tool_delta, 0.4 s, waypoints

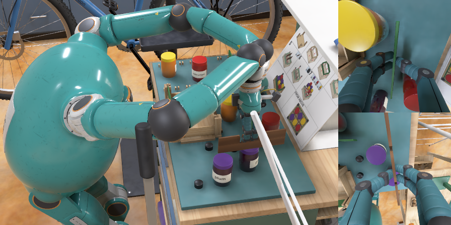R 184 877 1011, 2 99 -12, 14 -12 -98, 0, tips 0 -9 145, 12 6 146, -12 8 146. L 223 984 1246, -10 99 -1, 99 10 13, 1, tips 0 9 146, 12 -8 147, -12 -9 147. Base. Camera 1935, -2 62 79, 100 4 0

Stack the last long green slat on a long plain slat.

R500500500t500524486i500473483m500480490 L533457425501498500499t500471482i500523488m500521489 B500500500
